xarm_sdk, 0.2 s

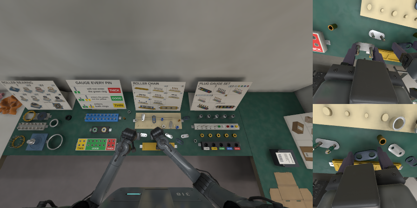R 283 -2 36, -1 1 -100, 26 -96 -1, 72. L 270 160 100, 0 0 -100, 1 -100 0, 50. Base. Head 0 69. Camera 216 0 950, 36 0 -93, 0 -100 0
right.set_servo_cartesian([283.2, -1.9, 36.4, -179.5, 0.3, 15.2])
right.set_gripper_position(651)
left.set_servo_cartesian([270.0, 160.0, 100.4, -179.8, 0.0, 0.3])
left.set_gripper_position(452)
base.move(0.0, 0.0, 0.0)
head.move(0.0, 68.7)

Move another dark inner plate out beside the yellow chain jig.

right.set_servo_cartesian([283.3, -1.8, 23.9, -179.5, 0.2, 15.2])
right.set_gripper_position(580)
left.set_servo_cartesian([270.0, 160.4, 100.9, -179.8, 0.0, 0.3])
left.set_gripper_position(381)
base.move(-0.1, 0.2, 0.0)
